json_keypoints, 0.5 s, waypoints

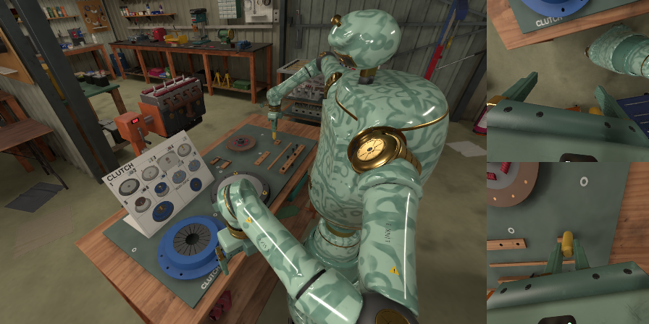R 302 -538 101, 0 0 -100, -27 -96 0, 20. L 344 351 207, 0 1 -100, -79 -62 0, 110. Base. Camera 266 664 750, 16 -79 -59, -99 -15 -7
{"right": {"points": [302.1, -537.4, 221.3, 307.7, -518.3, 101.2, 296.7, -557.3, 101.3]}, "left": {"points": [344.4, 350.1, 327.0, 292.7, 310.7, 207.0, 395.1, 390.8, 207.0]}, "base": [0.0, 0.0, 0.000]}

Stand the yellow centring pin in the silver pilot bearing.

{"right": {"points": [319.4, -480.1, 254.6, 322.2, -470.7, 134.6, 316.8, -490.0, 134.7]}, "left": {"points": [344.5, 350.2, 326.9, 292.8, 310.8, 207.0, 395.2, 390.9, 206.9]}}
